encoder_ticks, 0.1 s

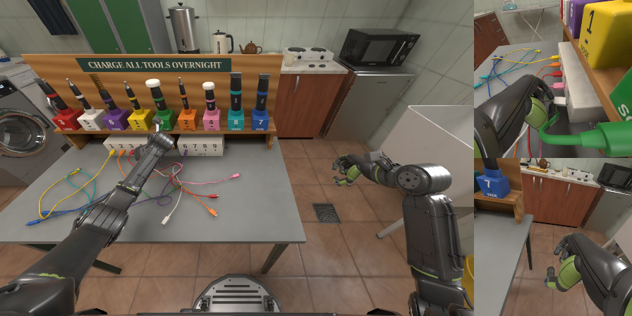R joints 5 36 20 121 50 -84 32, 445 -337 116, 17 42 -89, 96 -28 5, 17, tips 17 25 107, 17 69 107, 6 44 74, -10 40 66, -21 39 60. L joints 45 25 -31 69 -10 -96 124, 619 403 33, 49 15 -86, 25 -97 -3, 1, tips 16 -37 105, 18 -62 110, 7 -45 62, -10 -43 56, -22 -42 51. Torso joints 386. Base. Head 0 46. Camera 98 1 557, 70 0 -72, 0 -100 0
2099,2463,2275,3428,2620,1095,2415,17,17,25,107,17,69,107,6,44,74,-10,40,66,-21,39,60,2558,2328,1693,2834,1939,955,3460,1,16,-37,105,18,-62,110,7,-45,62,-10,-43,56,-22,-42,51,386,0,0,2048,2048,2570

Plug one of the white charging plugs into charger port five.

2102,2463,2272,3424,2619,1096,2414,17,17,25,107,17,69,107,6,44,74,-10,40,66,-22,40,59,2580,2309,1686,2796,1934,974,3463,0,18,-44,102,21,-47,103,7,-45,62,-10,-43,57,-21,-42,51,386,0,0,2048,2047,2569
